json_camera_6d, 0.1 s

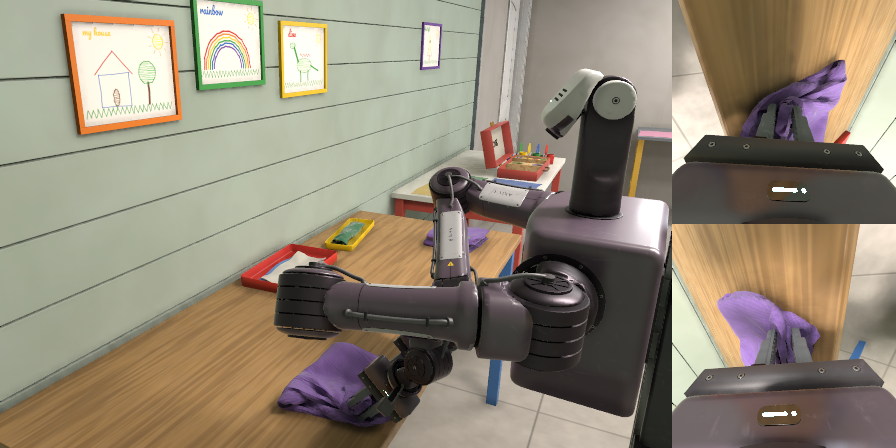R 120 328 1184, -60 61 51, 64 76 -16, 22. L 47 363 1076, -55 58 60, -63 -76 16, 22. Base. Camera 1486, 0 -95 -31
{"right": {"position": [0.120, 0.328, 1.184], "rotation": [0.480, -0.228, 0.847, 0.636, 0.756, -0.157], "gripper": 0.022}, "left": {"position": [0.047, 0.363, 1.076], "rotation": [-0.549, 0.291, -0.783, -0.630, -0.760, 0.159], "gripper": 0.022}, "base": [0.000, 0.000, 0.000]}

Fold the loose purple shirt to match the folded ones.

{"right": {"position": [0.124, 0.328, 1.181], "rotation": [0.480, -0.231, 0.846, 0.643, 0.750, -0.159], "gripper": 0.022}, "left": {"position": [0.051, 0.362, 1.074], "rotation": [-0.549, 0.289, -0.784, -0.637, -0.753, 0.168], "gripper": 0.022}, "base": [0.000, 0.000, 0.000]}
